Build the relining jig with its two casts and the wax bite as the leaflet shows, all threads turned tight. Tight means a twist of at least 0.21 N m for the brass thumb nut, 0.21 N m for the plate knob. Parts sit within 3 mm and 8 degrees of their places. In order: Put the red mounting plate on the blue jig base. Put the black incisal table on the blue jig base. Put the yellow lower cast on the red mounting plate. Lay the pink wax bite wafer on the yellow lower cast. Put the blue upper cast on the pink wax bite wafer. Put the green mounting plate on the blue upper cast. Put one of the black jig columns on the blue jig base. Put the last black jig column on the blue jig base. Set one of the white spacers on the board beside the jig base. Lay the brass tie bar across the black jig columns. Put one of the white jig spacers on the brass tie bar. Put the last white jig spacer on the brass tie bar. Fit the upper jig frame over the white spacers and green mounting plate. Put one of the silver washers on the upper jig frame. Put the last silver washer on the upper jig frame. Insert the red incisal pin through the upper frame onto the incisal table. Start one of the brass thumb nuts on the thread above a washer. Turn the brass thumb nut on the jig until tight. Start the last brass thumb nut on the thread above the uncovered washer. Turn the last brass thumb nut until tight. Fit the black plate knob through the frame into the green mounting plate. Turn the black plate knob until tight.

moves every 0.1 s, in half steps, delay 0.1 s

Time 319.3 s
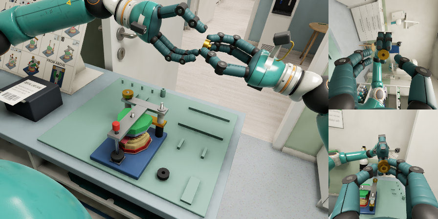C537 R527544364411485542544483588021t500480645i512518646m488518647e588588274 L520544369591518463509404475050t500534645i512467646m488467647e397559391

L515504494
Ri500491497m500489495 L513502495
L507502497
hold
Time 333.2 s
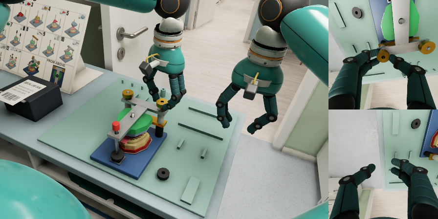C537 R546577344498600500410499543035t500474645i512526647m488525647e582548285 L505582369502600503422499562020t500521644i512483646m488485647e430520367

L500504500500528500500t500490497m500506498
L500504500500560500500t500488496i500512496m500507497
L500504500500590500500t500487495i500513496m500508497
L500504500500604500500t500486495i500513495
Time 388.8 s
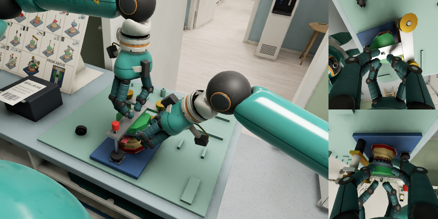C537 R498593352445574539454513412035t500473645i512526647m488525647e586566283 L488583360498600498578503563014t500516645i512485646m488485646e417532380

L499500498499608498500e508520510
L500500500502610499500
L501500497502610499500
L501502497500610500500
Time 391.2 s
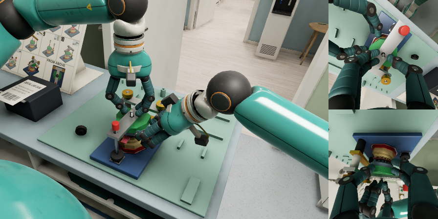C537 R498593352445574539454513412035t500473645i512526647m488525647e586566283 L487583360503600500400503491019t500519645i512483646m488483646e418545386

L496468500500480500500
L490474502498458501500e484476493
L482484503498432501500e475472493
L477494503496412502500e472476494
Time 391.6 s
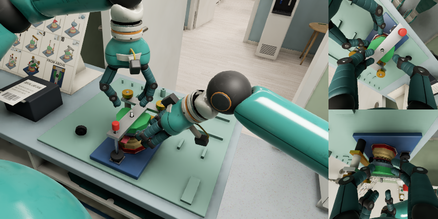C537 R498592352445574539454513412035t500473645i512526647m488525647e586566282 L486577360503600500405503469041t500530645i512472647m488472646e417541384

L474500504496402502500e465478495
L474504504496400502500e465480495
L476506503496398502500e465480495
L476506503496398502500e467482494
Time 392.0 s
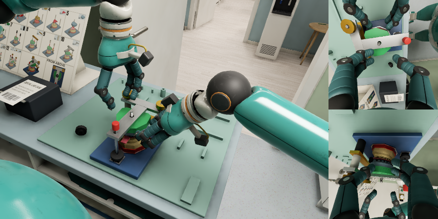C537 R498593352445574539454513412035t500473645i512526647m488525647e586566283 L480577361503600499449501414042t500530645i512471647m488471646e410536383

L476508505496400502500e467482492
L474510506496400502500
L476510503498400501500
L476512503496400502500
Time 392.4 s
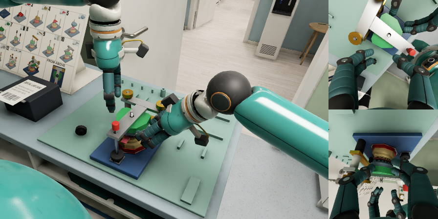C537 R498593352445574539454513412035t500473645i512526647m488525647e586566282 L475579362503600499521498402042t500530645i512471647m488471646e403532381

L476512503497398503500e469482489
L474514506497398503500e469480487
L474514504499398503500e469484487
L476516503498400501500e469488489
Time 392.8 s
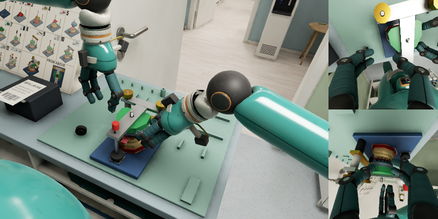C537 R498592352445574539454513412035t500473645i512526647m488525647e586566282 L469582363502600499582497443042t500530645i512471647m488471646e396529379

L476516503496400502500e471488488
L476516505497400503500e474488489
L474520506497398503500e475496493
L476520503499398503500e474508500
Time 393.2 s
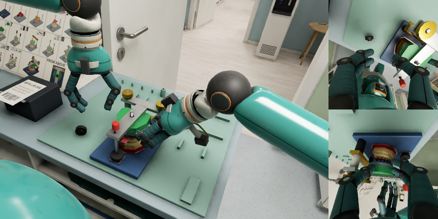C537 R498592352445574539454513412035t500473645i512526647m488525647e586566282 L464585364502600498599498514042t500530645i512471647m488471646e390526377

L474522504499398503500
L474522504497400503500
L476524503497400503500e477512503
L476526503497400503500
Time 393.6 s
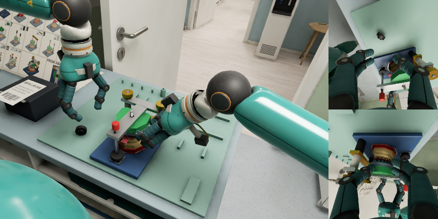C537 R498592352445574539454513412035t500473645i512526647m488525647e586566283 L458590364502600498563501577042t500530645i512471647m488471646e385527376

L476528505499402503500
L478528505499406503500
L482524503499426503500
L488516503499450503500
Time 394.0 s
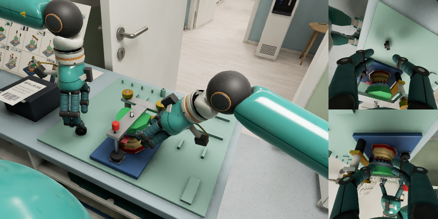C537 R498593352445574539454513412035t500473645i512526647m488525647e586566282 L454596365501600498499502600042t500530645i512471647m488471646e380529376

L494508502500474500500
L498502501500492500500
hold
hold
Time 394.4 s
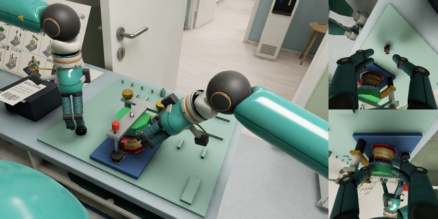C537 R498593352445574539454513412035t500473645i512526647m488525647e586566282 L452598366501600498482503598042t500530645i512471647m488471646e378530376

L499518498
L497536499
L497542499
L500536500
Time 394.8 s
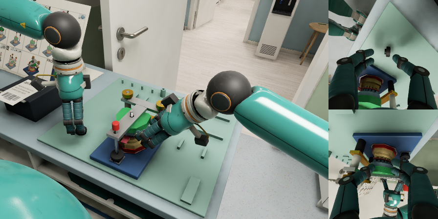C537 R498593352445574539454513412035t500473645i512526647m488525647e586566282 L452602365501600498482503598042t500530645i512471647m488471646e379531377

L501524493
L500510489
L502502488
L502500488
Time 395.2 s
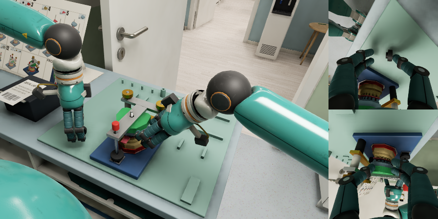C537 R498593352445574539454513412035t500473645i512526647m488525647e586566283 L452607364501600498482503598042t500530645i512471647m488471646e380533378

L502500488
L503500490
L501498493
hold
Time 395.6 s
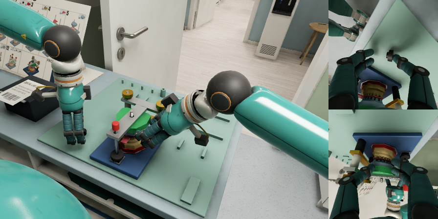C537 R498593352445574539454513412035t500473645i512526647m488525647e586566283 L453607362501600498482502598042t500530645i512471647m488471646e381532378

L500500500
hold
hold
hold
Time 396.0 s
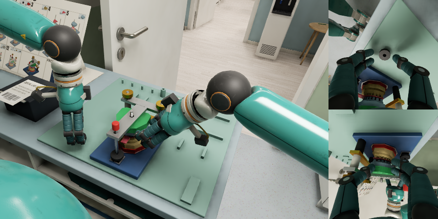C537 R498593352445574539454513412035t500473645i512526647m488525647e586566283 L453607361501600498482503598042t500530645i512471647m488471646e381532378

hold
hold
L500508504500510500500t500495500i500505500m500505500
L500514506500518500500
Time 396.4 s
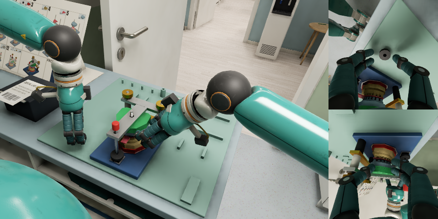C537 R498593352445574539454513412035t500473645i512526647m488525647e586566283 L453607362501600498483503599041t500530645i512471647m488471646e381532378

L500516506500516500500t500495500i500505500m500505500
L502512504500508500500t500495500i500505500m500505500
L500508500t500495500i500505500m500505500
L500504500t500495500i500505500m500505500
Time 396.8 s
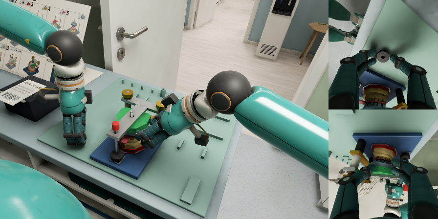C537 R498593352445574539454513412035t500473645i512526647m488525647e586566283 L453610363501600497493503600028t500523645i512478647m488478646e381534379

Lt500495500i500505500m500505500
Lt500501500i500505500m500499500
Lt500499500i500501500m500501500
Lt500492497i500504498m500506498
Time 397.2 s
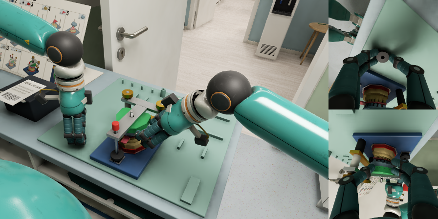C537 R498593352445574539454513412035t500473645i512526647m488525647e586566282 L453610363501600497492503600023t500521646i512482647m488480647e382534379

Lt500486495i500507497m500510497
Lt500489496m500508497
Lt500489496i500508497m500509497
L500498500
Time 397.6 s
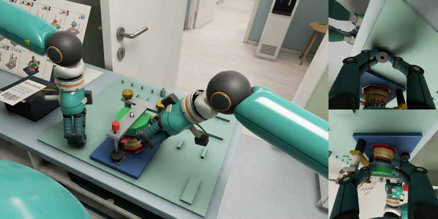C537 R498593352445574539454513412035t500473645i512526647m488525647e586566283 L453610363501600497492503600020t500519645i512482646m488481646e382534379

L502484499
L508464499500494500500t500489496i500508497m500509497
L527440498500480500500t500488496m500510497
L548424496500468500500i500509497e537458485
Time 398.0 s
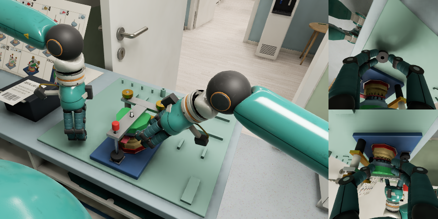C537 R498593352445574539454513412035t500473645i512526647m488525647e586566283 L454605363501600497489503599020t500519645i512483646m488481646e381533379

L561418495500460500500t500488495e551460488
L567418494500454500500t500487495e558474494
L569422496498452501500e565486500
L571424495498450501500i500510497m500511497e568480492
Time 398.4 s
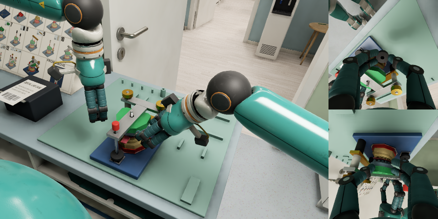C537 R498593352445574539454513412035t500473645i512526647m488525647e586566282 L467587362502600498459503591020t500518645i512482646m488481646e391525376

L575430493500448500500
L575438493502448499500t500486494i500511496m500512496
L561454495500458500500
L540472499499472498500t500485494
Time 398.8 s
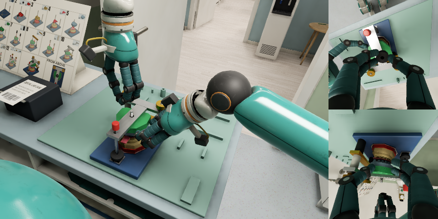C537 R498593352445574539454513412035t500473645i512526647m488525647e586566283 L483573360502600498428503569019t500518645i512483646m488481646e406520373

L520490501499486498500
hold
L500500500
L500500500502500499500
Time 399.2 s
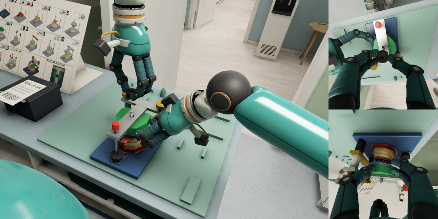C537 R498593352445574539454513412035t500473645i512526647m488525647e586566283 L487570360503600498422504562019t500518645i512483646m488481646e412518371

hold
L500500500
L500502500
L498514501
L498528501499500498500
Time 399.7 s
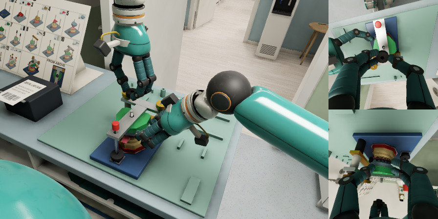C537 R498593352445574539454513412035t500473645i512526647m488525647e586566282 L487570360503600499422503562019t500518645i512483646m488481646e411517370

L496534502
L499534503499500498500
L499530503
L500522500
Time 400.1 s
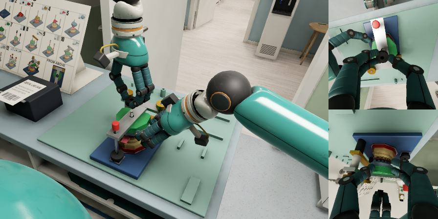C537 R498593352445574539454513412035t500473645i512526647m488525647e586566282 L487577361504600498422504562019t500518645i512483646m488481646e410520372

L500518500
L500518500
L500516500
L500514500500502500500
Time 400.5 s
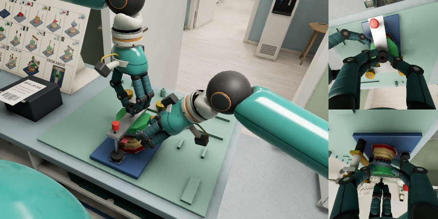C537 R498593352445574539454513412035t500473645i512526647m488525647e586566282 L487582361504600498422505562019t500518645i512483646m488481646e411521374

L500508500500512500500
L500504500500528500500
L501502502500558500500
L503502501500588500500e506522515
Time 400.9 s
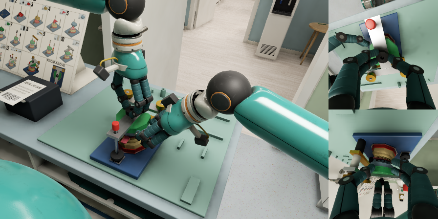C537 R498593352445574539454513412035t500473645i512526647m488525647e586566282 L487583361504600498428505570019t500518645i512483646m488482646e411523375

L503502501499604498500
L503502501499608498500
L503502501500608500500
L504502500500608500500
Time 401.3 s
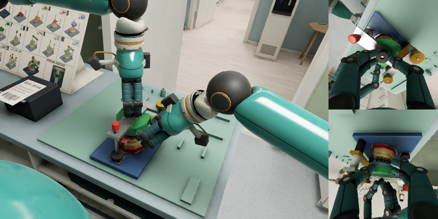C537 R498593352445574539454513412035t500473645i512526647m488525647e586566283 L487583361503600495491505599019t500518645i512483646m488482646e412528378

L504502498500608500500e519522510
L504502498500608500500
L504502498500608500500
L502502499499608498500
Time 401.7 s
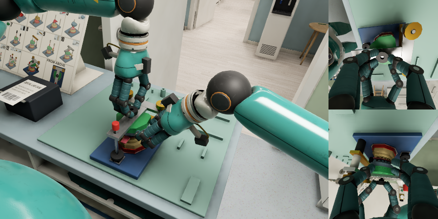C537 R498593352445574539454513412035t500473645i512526647m488525647e586566282 L487583361498600495564505577019t500518645i512483646m488482646e416534381

Rt500501500 L501502497499606498500
L501502497500606500500e517516504
L501502497500608500500
L501502497501606497500e509516505
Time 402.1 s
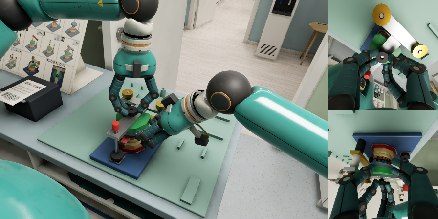C537 R498592352445574539454513412035t500473645i512526647m488525647e586566282 L488583360495600497600505508019t500518645i512483646m488482646e420539383

L500502496499606498500e506498498
L498502496500606500500
L498502496500608500500e497496499
L499502498499608498500e496496500
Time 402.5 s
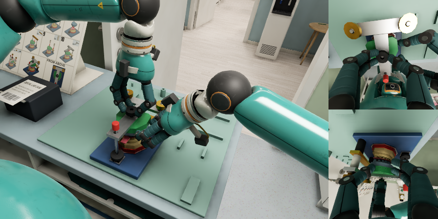C537 R498592352445574539454513412035t500474645i512526647m488525647e586566282 L488583360495600501577504436019t500518645i512483646m488482646e421540383

L497502499499606498500
L497502499499606498500e494502502
Rt500499500 L497502499500608500500e492498501
L497502499500606500500
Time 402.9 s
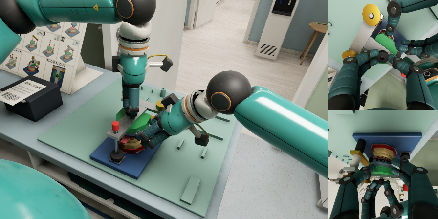C537 R498593352445574539454513412035t500474645i512526647m488525647e586566282 L487583360498600504508504400019t500518645i512483646m488482646e420540383

L498502501499606498500e495518509
L496502502499606498500e486502503
L496502502500606500500
L499502503500606500500e495518509
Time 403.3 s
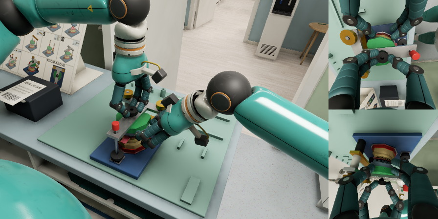C537 R498593352445574539454513412035t500473645i512526647m488525647e586566282 L487584360502600504436504424019t500518645i512483646m488482646e419542384

L499502503500596500500
L499502503499580498500
L499502503500548500500
Rt500501501
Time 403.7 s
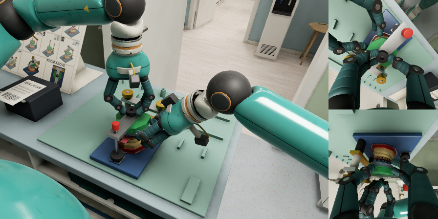C537 R498592352445574539454513412036t500473645i512526647m488525647e586566282 L487584360504600502402505483019t500518645i512483646m488482646e418546386

Lt500486495m500513495
Rt500501500
Lt500490496i500508497m500509496
Lt500496499i500503499m500503499
Lt500501500i500499500m500499500
L500502500500496500500t500502500i500498500m500498500
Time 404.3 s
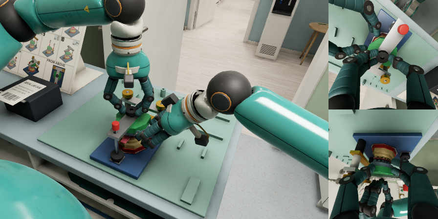C537 R498593352445574539454513412035t500473646i512526647m488525647e586566282 L486584360504600502400504491020t500519645i512482646m488481646e418547386

L500502500500494500500t500503500i500497500m500497500
L500500500500486500500t500504500i500496500m500496500
L500500500500470500500
L500500500498438501500e493480494
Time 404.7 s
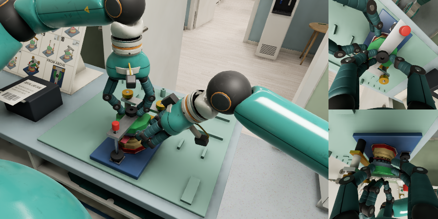C537 R498593352445574539454513412035t500474646i512526647m488525647e586566282 L487584360504600502402504483028t500523645i512478646m488477646e418546386

L502498499498408501500t500502500i500498500
L501498497500394500500
Rt500500499 L501500497500392500500
L502500499499390498500e497472488
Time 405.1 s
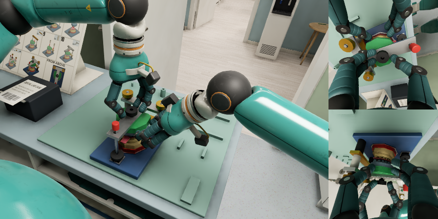C537 R498593352445574539454513412035t500474646i512526647m488525647e586566282 L487584360502600504433504426032t500525645i512476646m488476646e418542384

L502498499499392498500
L502498499500390500500
Rt500500501 L503500501498390501500e499474487
L503500501499390498500
